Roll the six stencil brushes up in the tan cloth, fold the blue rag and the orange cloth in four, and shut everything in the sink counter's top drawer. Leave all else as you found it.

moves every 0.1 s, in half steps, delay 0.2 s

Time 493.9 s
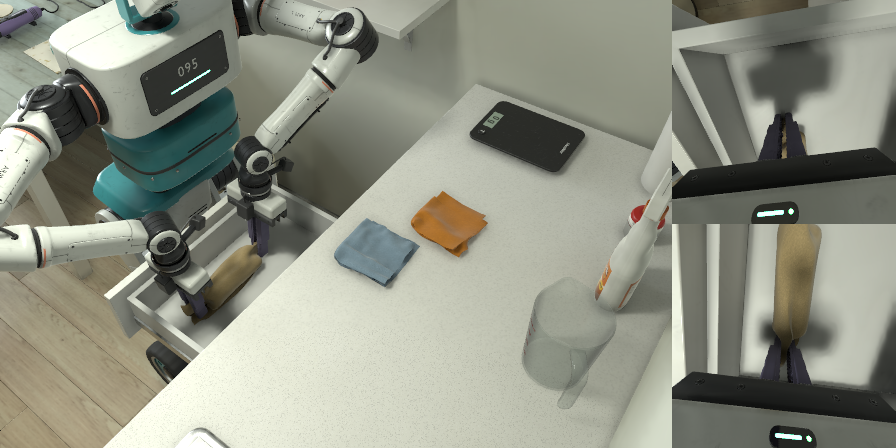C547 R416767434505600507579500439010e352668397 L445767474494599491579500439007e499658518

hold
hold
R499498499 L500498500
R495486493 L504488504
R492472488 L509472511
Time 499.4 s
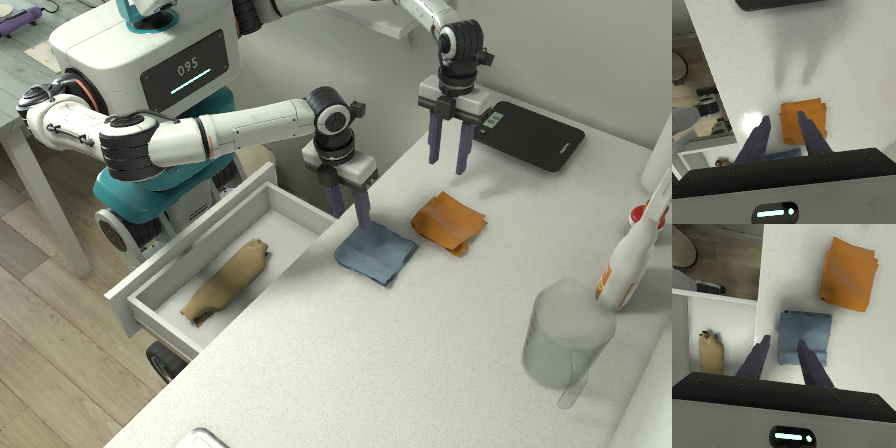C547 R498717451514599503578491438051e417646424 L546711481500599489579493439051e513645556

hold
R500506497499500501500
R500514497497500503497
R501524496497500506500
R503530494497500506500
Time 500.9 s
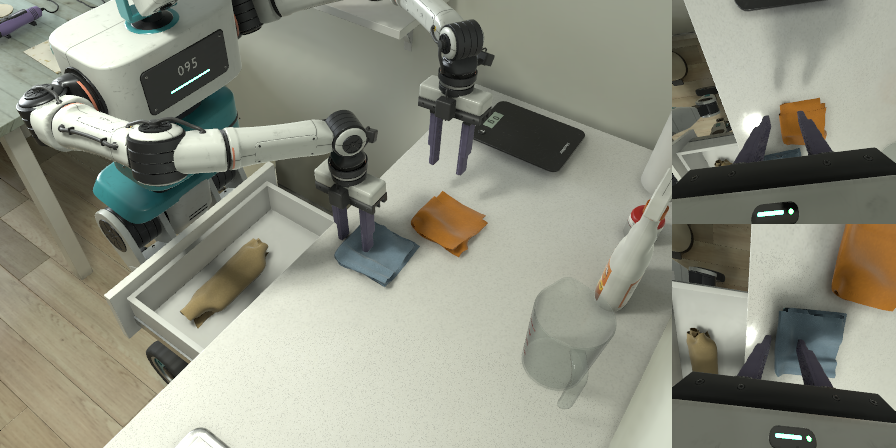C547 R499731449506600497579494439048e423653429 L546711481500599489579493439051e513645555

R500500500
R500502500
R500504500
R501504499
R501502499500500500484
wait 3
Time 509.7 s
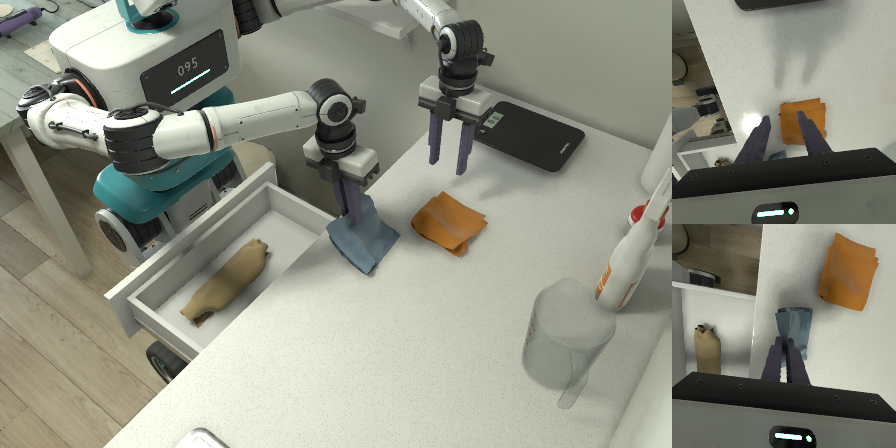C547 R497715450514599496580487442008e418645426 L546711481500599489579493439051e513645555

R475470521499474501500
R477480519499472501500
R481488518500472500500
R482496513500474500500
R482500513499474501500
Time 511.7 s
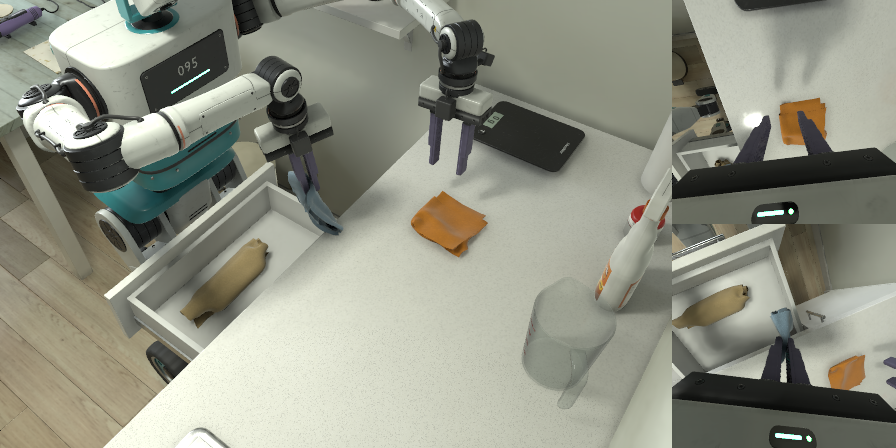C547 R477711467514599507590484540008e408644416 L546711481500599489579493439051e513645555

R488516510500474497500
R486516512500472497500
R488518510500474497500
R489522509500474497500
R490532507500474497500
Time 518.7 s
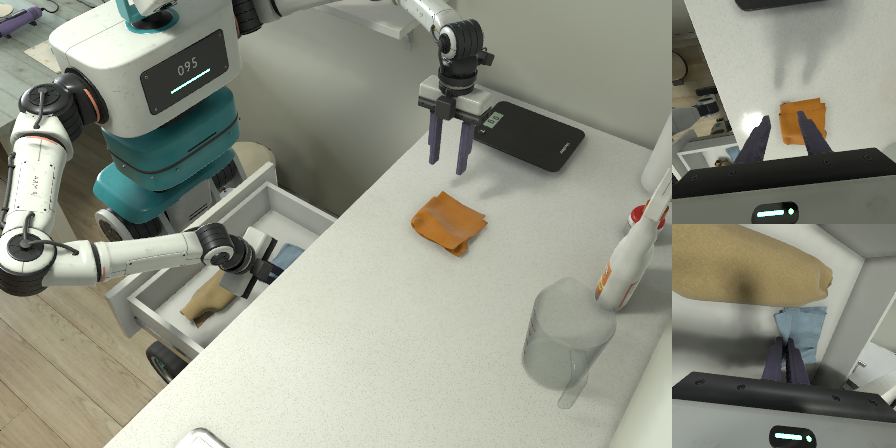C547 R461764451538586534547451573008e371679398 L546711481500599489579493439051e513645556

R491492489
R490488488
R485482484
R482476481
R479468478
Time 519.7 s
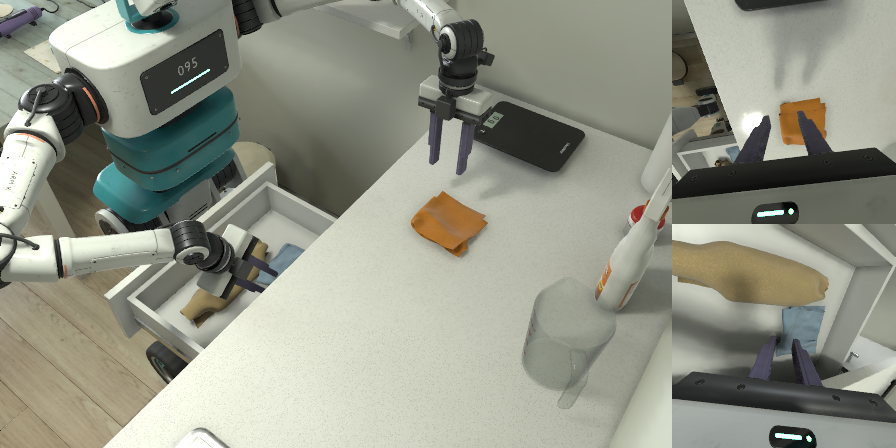C547 R452752442538586533549451572030e358673397 L546711481500599489579493439051e513645556

R500500500
hold
R500498500
R493490493500502503500 L497502497
R485480486500506506500 L495504493500500500497
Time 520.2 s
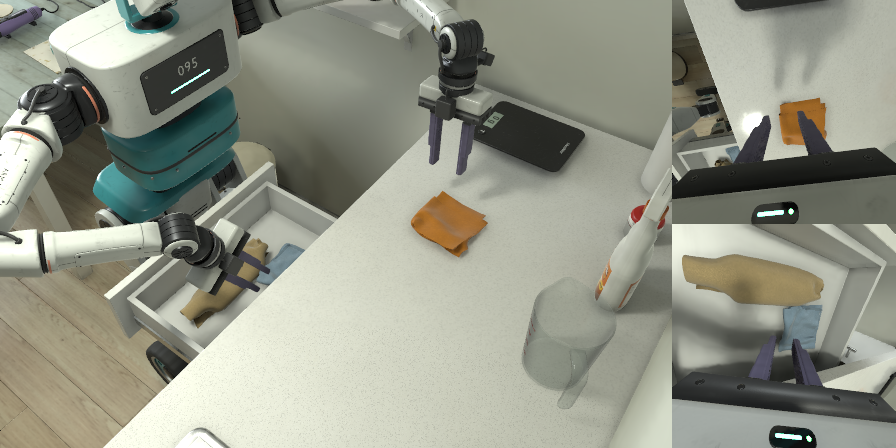C547 R450747440538587532550452572030e355671397 L546711481500599489579493439051e513645556

R478468480502510507500 L494506492
R471460476500512508500 L494506489501500499500
R469456474500512508500 L491508486501500499497
R469456474502512510500 L491508486
R469460471503516511500 L492508488501500499500
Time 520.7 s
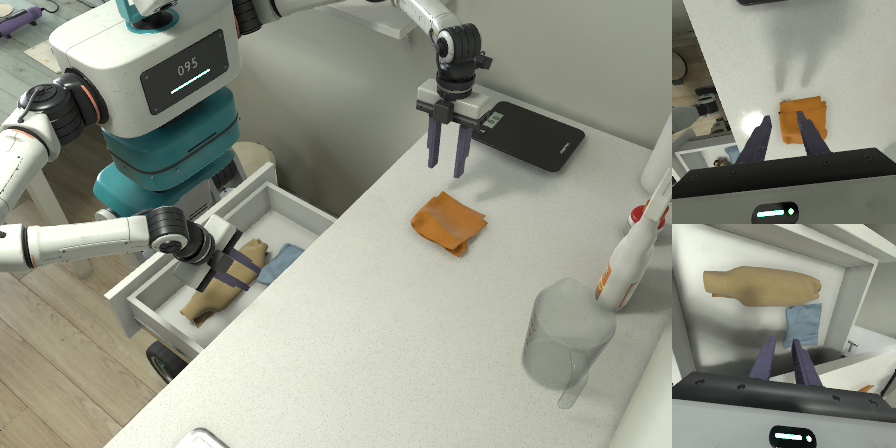C547 R445741436535589530558454568030e349669398 L544712479500599490579493439048e512646554

R468468470502518513500 L493510490
R465474467500522511500 L493510490
R465476467500524511500 L493510490501500499500
R463478469502524513500e475484509 L492510488
R463478466502524513500e475486509 L492512488
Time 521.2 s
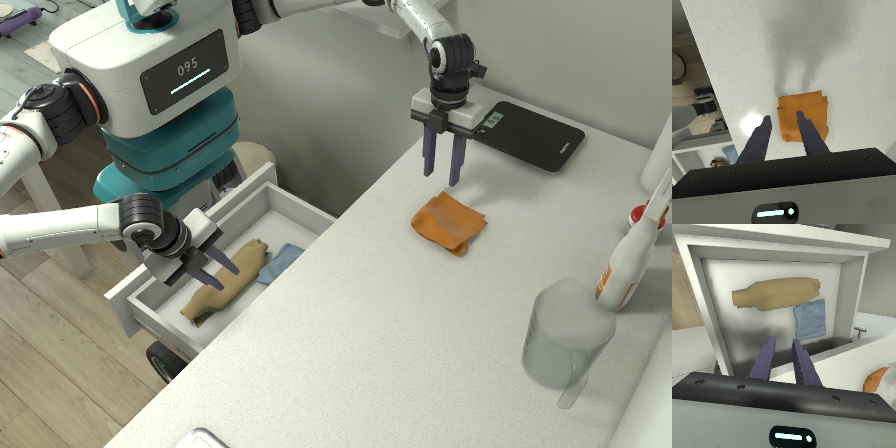C547 R436730428531591526572459556030e341665400 L542714476501600491579493439047e512646551

R463478466502526513500 L494512489501500499500
R465478467502526513500 L493510490
R465478467502524513500 L493510490
R463478469502524513500 L494512489501500499500
R462478468502526513500 L492512488
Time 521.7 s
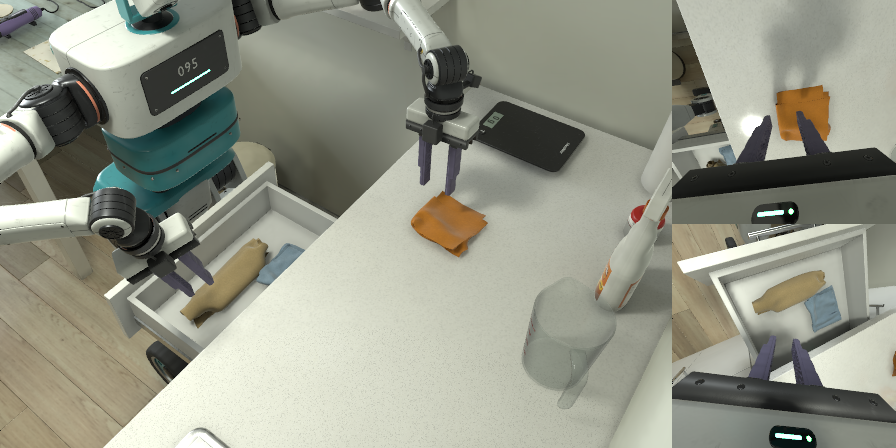C547 R426724419526594521588468535030e333663402 L540717472503600492579493439047e512647548

R463480466502526513500 L491512489
R465482467500526511500 L494512492
R466486469499528513500 L497512494501500499500
R468490467500530511500 L498510496
R468492467499530510500 L498512496
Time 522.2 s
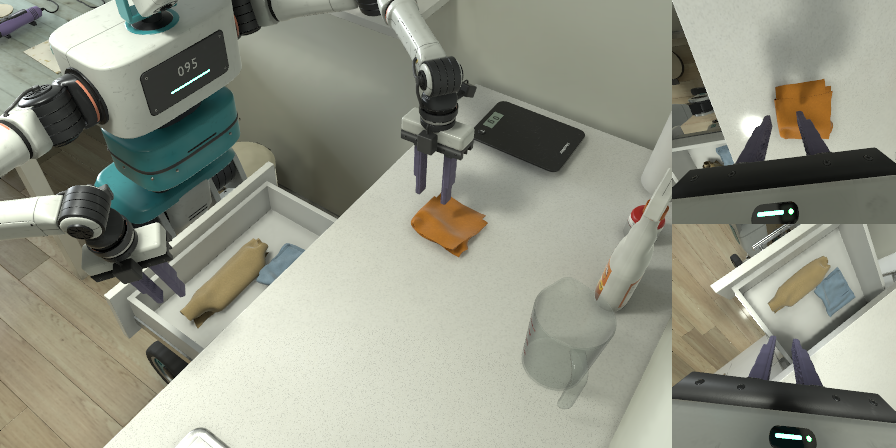C547 R416718410520597517597478512030e328663405 L538721470503600493579493439047e511648545

R468494467498530509500 L498512496
R469494469499530507500 L498512496
R469494469500530508500 L498512496
R469494469499530510500 L497512497501500499500
R468492470499530510500 L499512499
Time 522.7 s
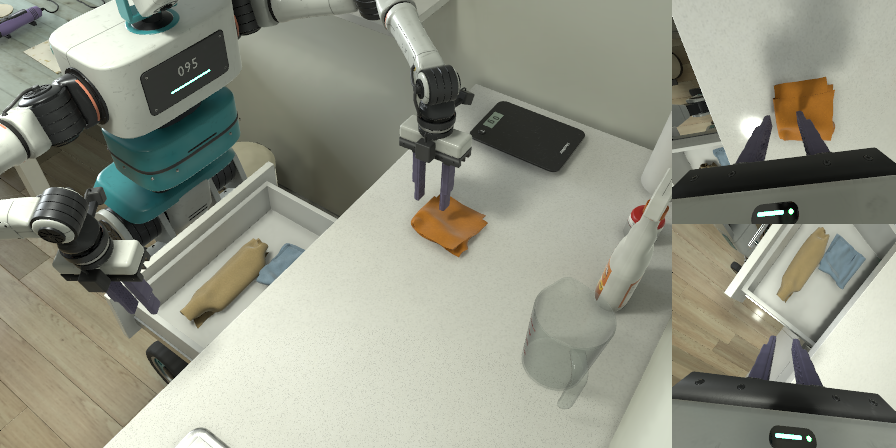C547 R407716401515598511598487483030e324664407 L538724468504600493579493439047e511650544

R468492470499530510500 L498512496
R471496473499526507500 L500510497
R476498475497522506500 L500510497
R478498480499520504500 L499510499
R481500482499518504500 L500510500
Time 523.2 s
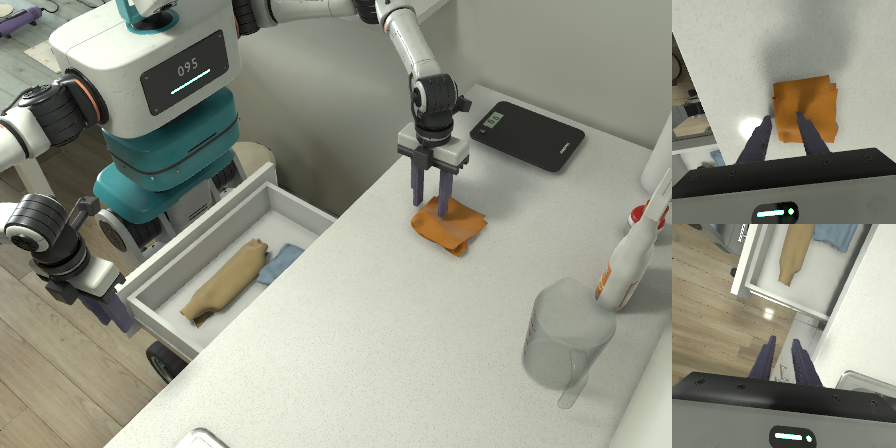C547 R398714392510599507590494456030e321665408 L537727467505600494579493439047e511651543

R482500484499514504500 L500510500
R485500486499512501500 L500510500
R488500489499512501500 L500508500
R491500492499508501500 L500504500
R496500496499504501500
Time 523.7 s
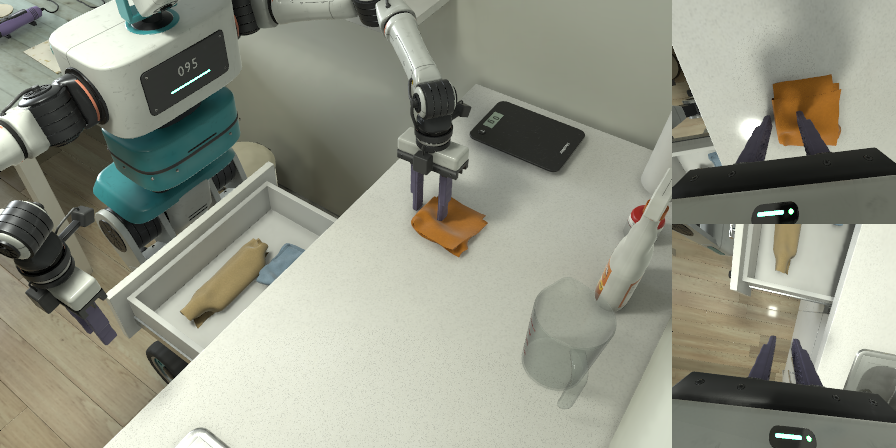C547 R393714387507600505582496443030e319666409 L537730467505600494579493439047e511653542

R499500499
hold
hold
L500502500
hold
L500504500
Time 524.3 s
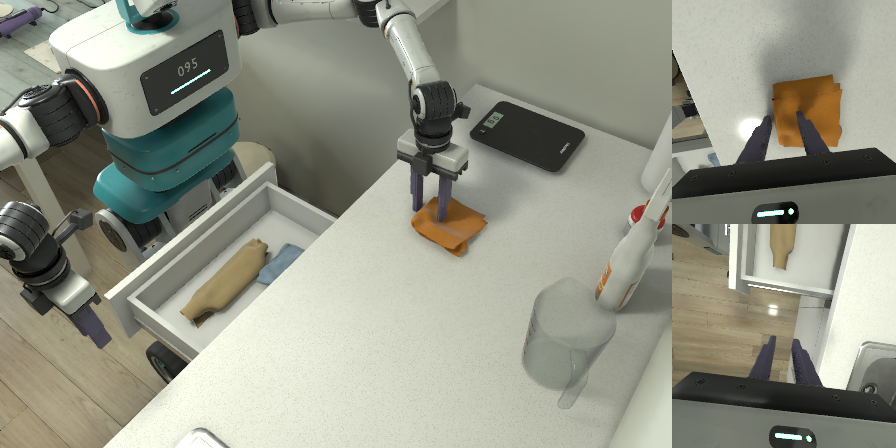C547 R391714386507600503579497439030e319666410 L537730467505600494579493439047e511653542

hold
L500502500501500501485
hold
L500502500
hold
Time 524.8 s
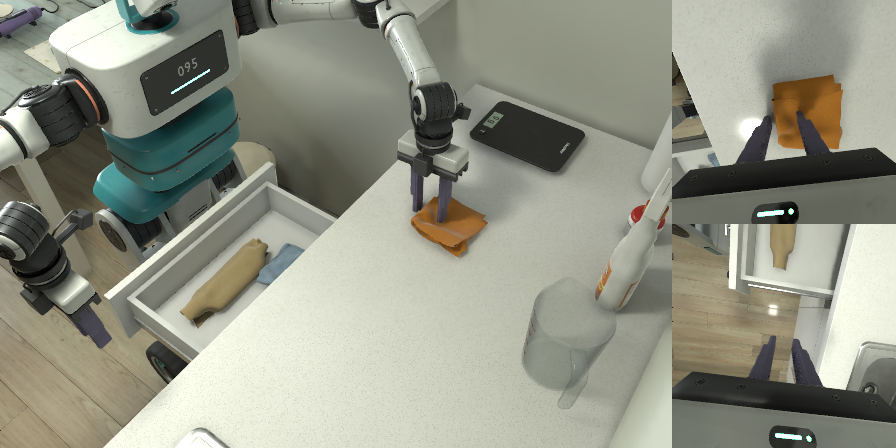C547 R391714386507600503579497439030e319666410 L537731467504600494579493439047e511653542

hold
hold
L500504500501500499490
L500504500501500499490
L500504500500500500493
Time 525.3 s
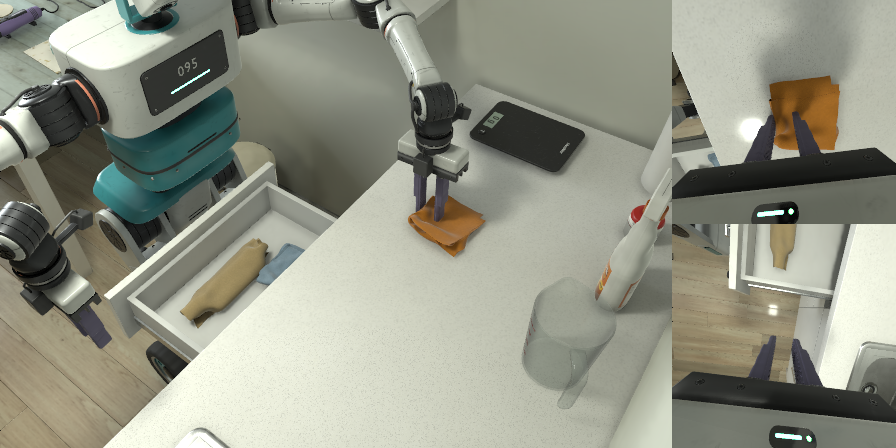C547 R391714386507600503579497439030e319666410 L537731467504600494579493439024e511653542

hold
L500504500500500500493
L500506500
hold
hold
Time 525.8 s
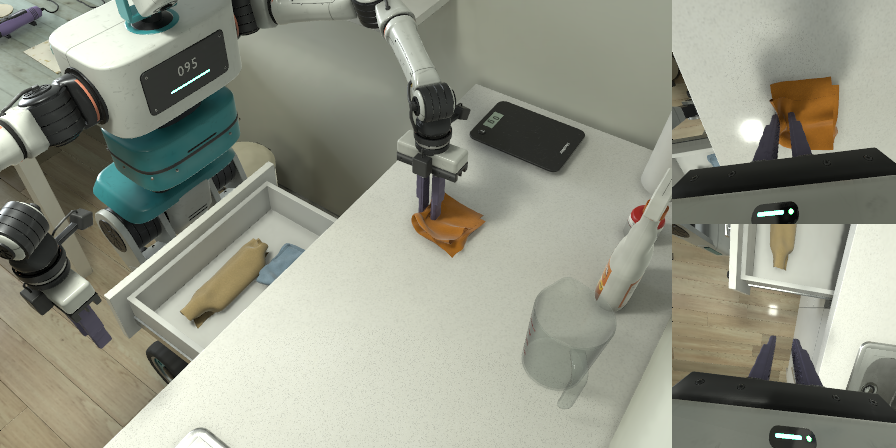C547 R391714386507600503579497439030e319666410 L537731467505600494579492439017e511653542

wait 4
L500506500500500503491
L500506500500500503491
L500506500500500500491
hold
L501508501501500501495
hold
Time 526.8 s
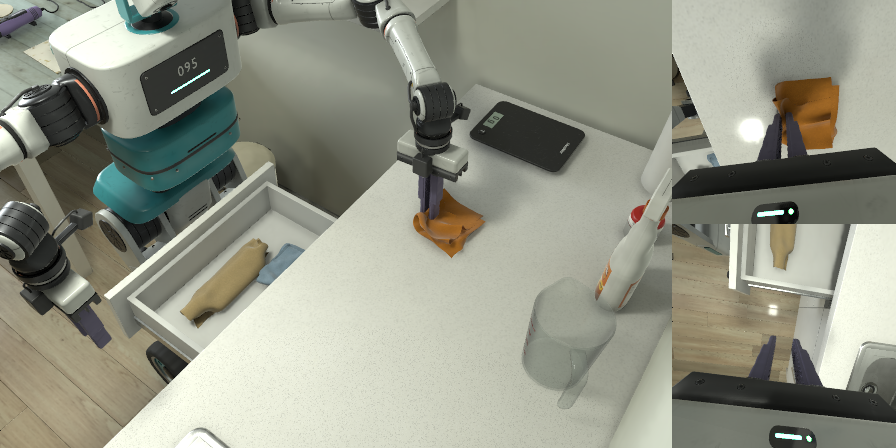C547 R391714386507600503579497439030e319666410 L537731467505600494579492439008e511653542

hold
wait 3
L500500503500500500490
L500492503
L500482500
L501474499499498499500
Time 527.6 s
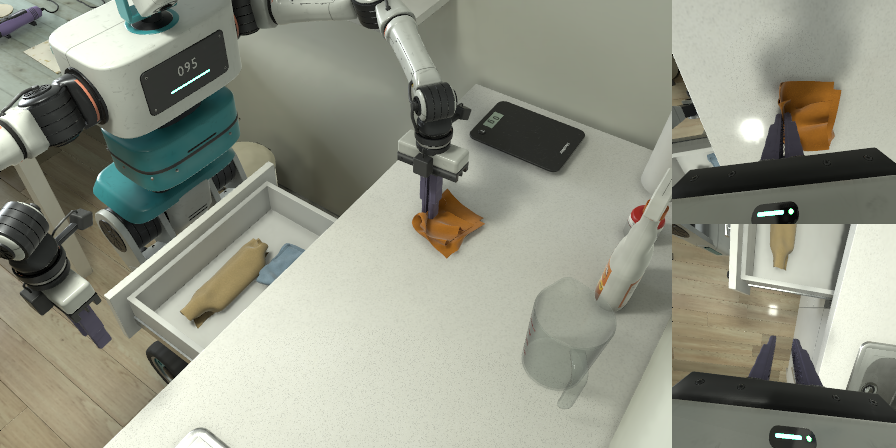C547 R391714386507600503579497439030e319666410 L537731467504600494579493439004e511653542

L500470500
L499470501498500496500
L499470501
L499472501497500497500
L497478500
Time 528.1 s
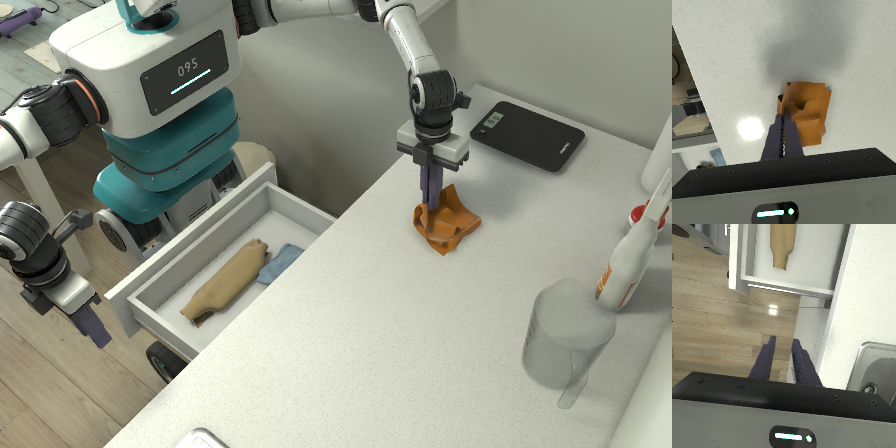C547 R391714386507600504579497439030e319666410 L537724467506600493579491440004e511650544

L497484500
L499492501
hold
L500500500
hold
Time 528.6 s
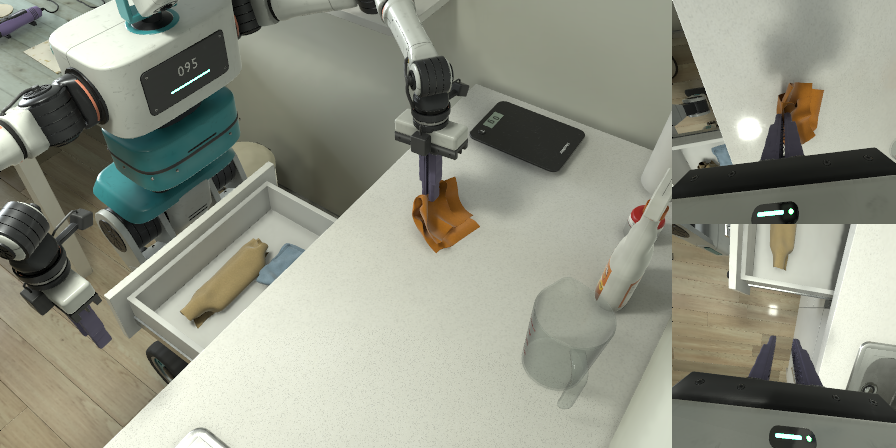C547 R391714386507600504579497439030e319666410 L537719468508599492579489440004e511647545

L499498499
L492488500499502499500
L485476502499506499500
L478462504500508500500
L470456503500512500500
L463460501500514500500
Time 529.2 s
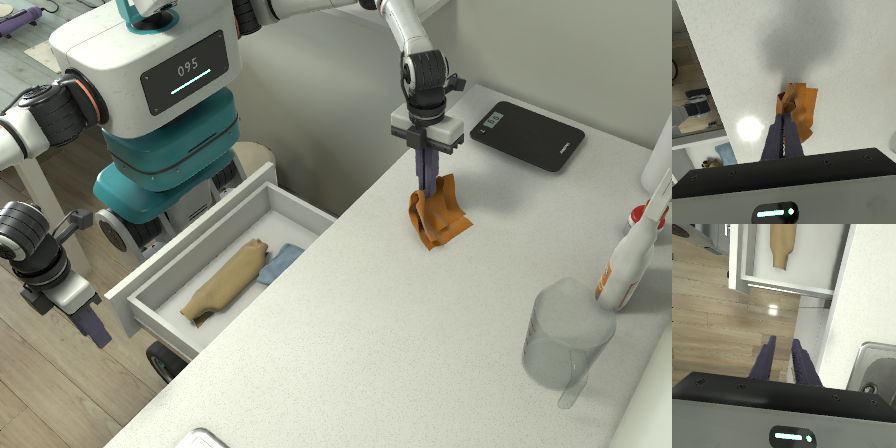C547 R391714386507600503579497439030e319666410 L534715468508599491577488438004e511646547

L459466497499516501500
L452478493499520501500
L444488489499522501500
L441494487499524501500e494486497
L441496487499524501500
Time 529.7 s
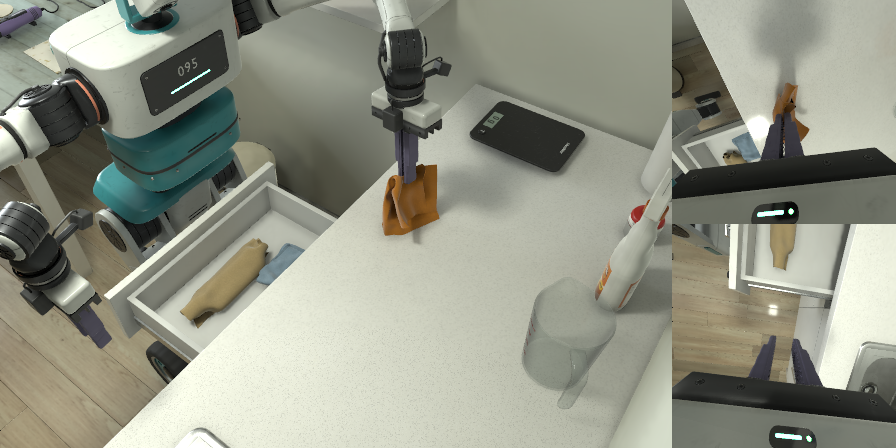C547 R391714386507600504579497439030e319666410 L523706467506599489566487426004e510641550

L441496487499524501500
L440496485499524501500
L440496485499524501500
L441496487497524503500
L441496487497524503500
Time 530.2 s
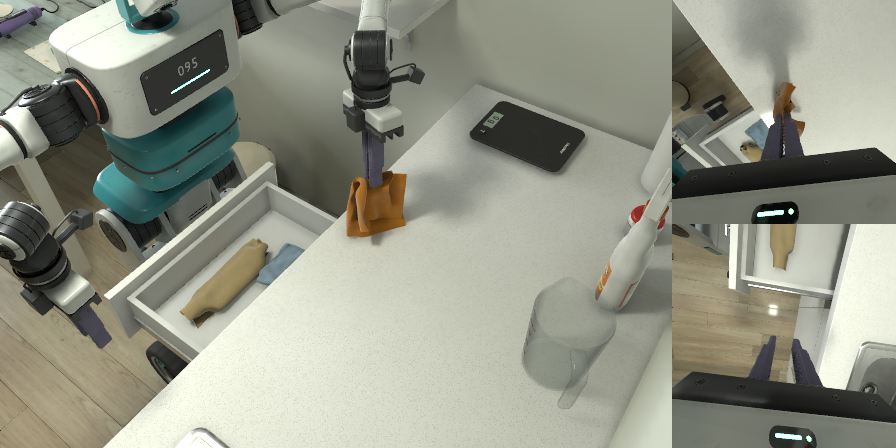C547 R391714386507600504579497439030e319666410 L506705463503599486548487413004e508638548

L441498487499524501500
L441500484497524500500
L443500480496524502500
L444504475496524502500
L448508474496522499500
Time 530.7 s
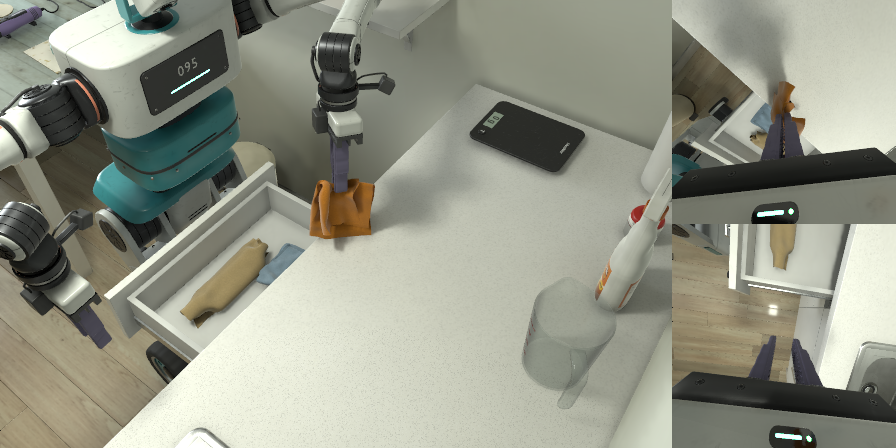C547 R391714386507600504579497439030e319666410 L490704459498599484527485405003e507638544

L448508471496522499500e487498469
L448508468494524500500e486498468
L449510469494524500500e486504468
L449510469496524499500
L449510469496524499500
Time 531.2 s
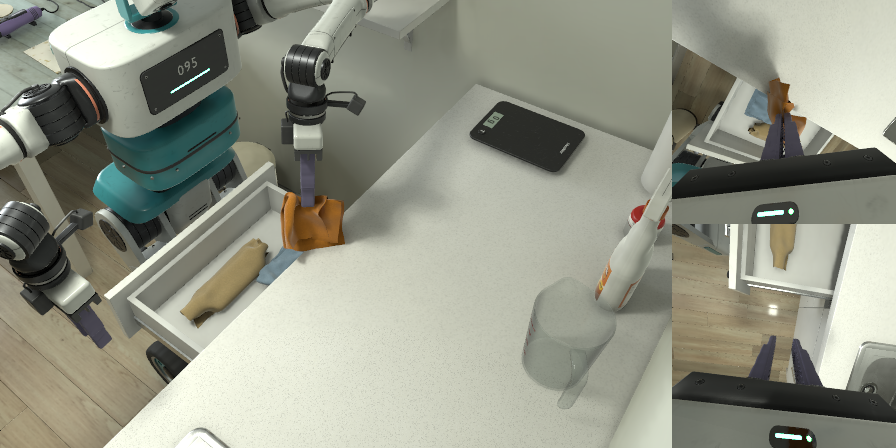C547 R391714386507600503579497439030e319665410 L475706451495598481505481402003e504638536

L448508468494524500500
L449508469493522499500
L448510471494522497500
L448510471496524499500
L449510469494524500500
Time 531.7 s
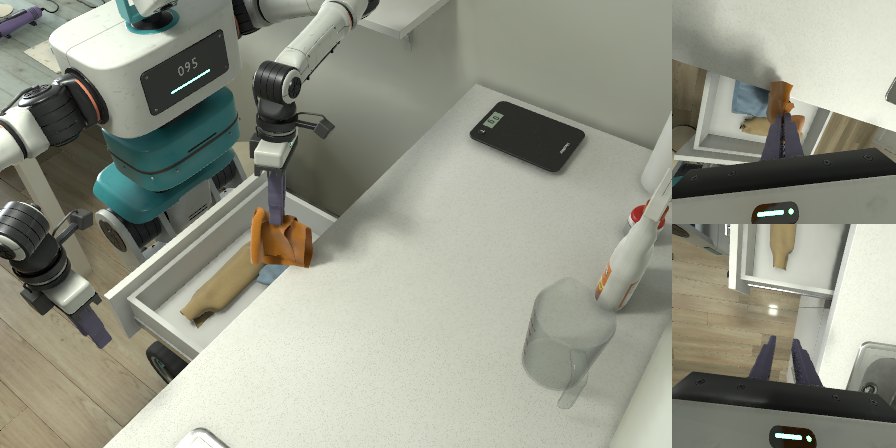C547 R391714386507600503579497439030e319666410 L460709443491597478482477404003e499640526

L451512468494522500500
L453516465494520500500
L458520463493520499500
L459524462493518499500
L462524462492516500500
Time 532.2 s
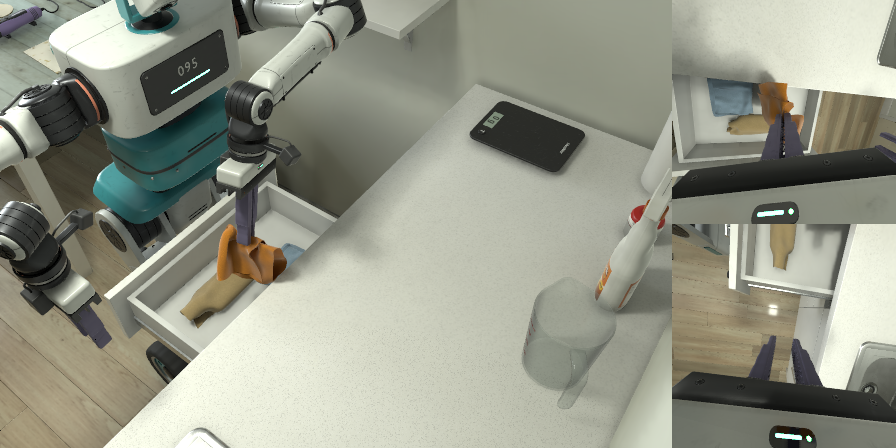C547 R391714386507600503579497439030e319666410 L447713434487596476462473411003e493644516

L462524462492518500500
L459524462493518499500
L460524463493516499500
L469520469493514499500
L478514480494510500500
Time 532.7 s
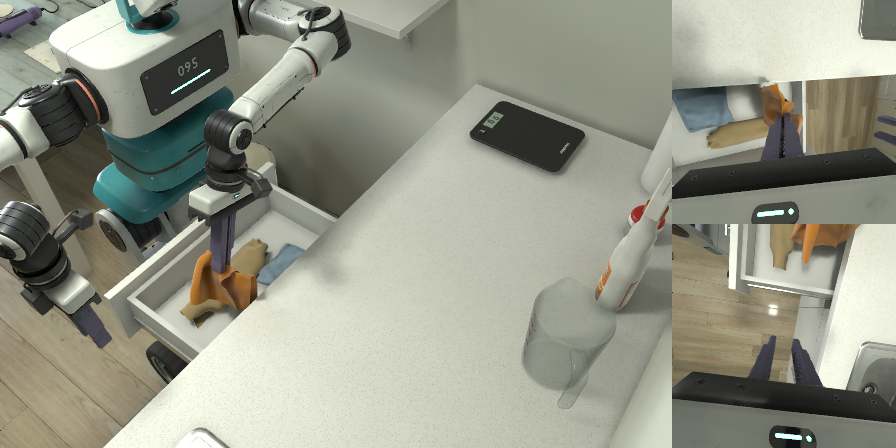C547 R391714386507600503579497439030e319666410 L435719423483595473448468421003e486651507

L488506489
hold
hold
hold
hold
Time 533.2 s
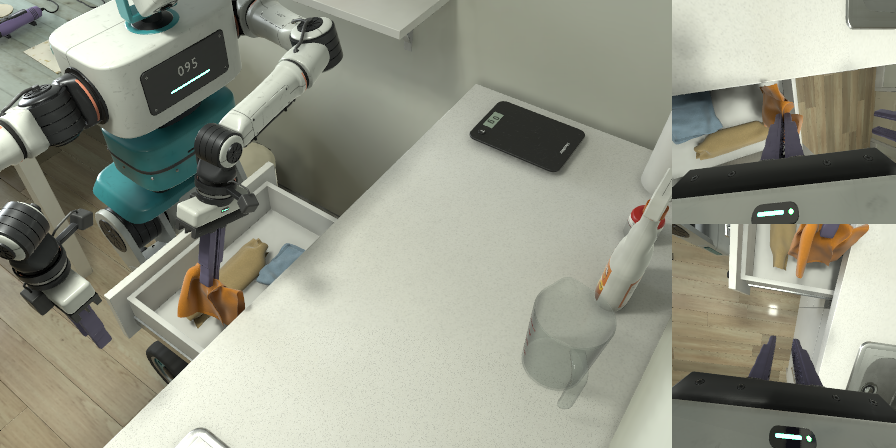C547 R391714386507600503579497439030e319666410 L431722419481594470443465425003e482654504

hold
hold
hold
hold
hold
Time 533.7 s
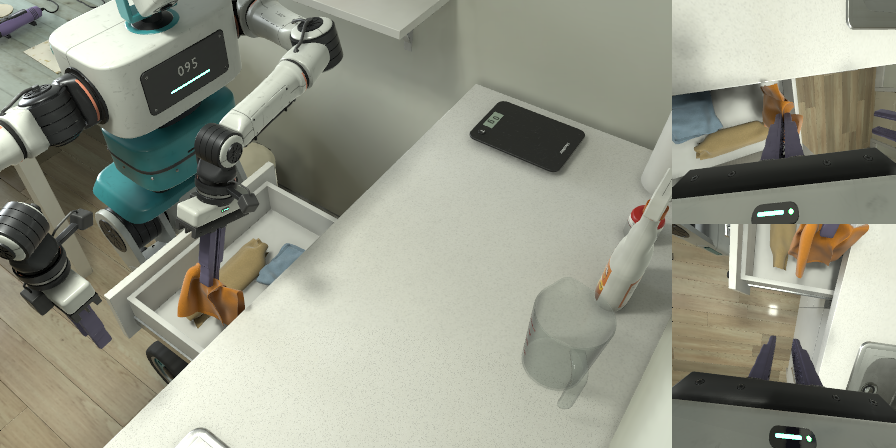C547 R391714386507600503579497439030e319666410 L431722419481594470444465425003e482654504

hold
hold
L500508500
L499516499
L497524497499502501500
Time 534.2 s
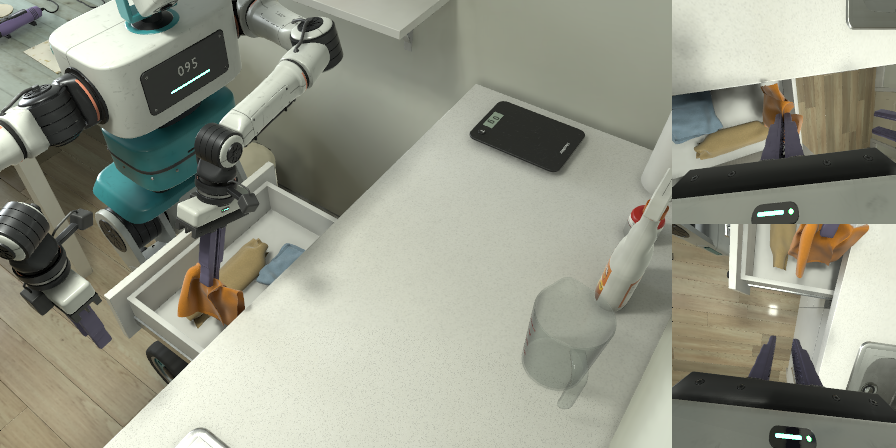C547 R391714386507600503579497439030e319666410 L431722419481594470444465425003e482654504

L498528496497500503500e503508500
L498530496496500502500e504508501
L497530497496500502500
L499530499
L500530497497500503500
